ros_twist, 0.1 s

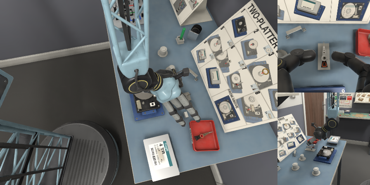R 624 354 79, 68 18 -71, 25 -97 0, 32, tips 0 -29 158, 30 122 159, 0 27 160, -30 124 157. Camera 473 103 658, -4 37 -93, 99 10 -1

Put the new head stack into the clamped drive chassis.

twist: {linear: {x: 0.000, y: -0.005, z: -0.004}, angular: {x: 0.00, y: 0.00, z: 0.00}}
gripper: {position: 0.033}
thumb: {thumb_x: 0.000, thumb_y: 0.000, thumb_z: 0.000}
index: {index_x: 0.000, index_y: 0.000, index_z: 0.000}
middle: {middle_x: 0.000, middle_y: 0.000, middle_z: 0.000}
ring: {ring_x: 0.000, ring_y: 0.000, ring_z: 0.000}
